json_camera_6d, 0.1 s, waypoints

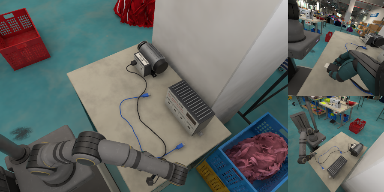R -25 295 841, -51 60 62, -32 -80 50, 19, tips 13 26 103, 18 57 105, 4 58 104. Base. Camera 925, 3 -54 -84
{"arm": {"position": [-0.025, 0.295, 0.841], "rotation": [-0.795, -0.059, -0.603, -0.322, -0.801, 0.504], "gripper": 0.019, "thumb": [0.013, 0.026, 0.103], "index": [0.018, 0.057, 0.105], "middle": [0.004, 0.058, 0.104]}, "base": [0.000, 0.000, 0.000]}

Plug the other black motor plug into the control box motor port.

{"arm": {"position": [0.001, 0.275, 0.846], "rotation": [-0.838, -0.351, -0.418, 0.079, -0.836, 0.543], "gripper": 0.004, "thumb": [0.015, 0.044, 0.096], "index": [0.017, 0.042, 0.100], "middle": [0.004, 0.051, 0.102]}, "base": [0.000, -0.001, 0.000]}
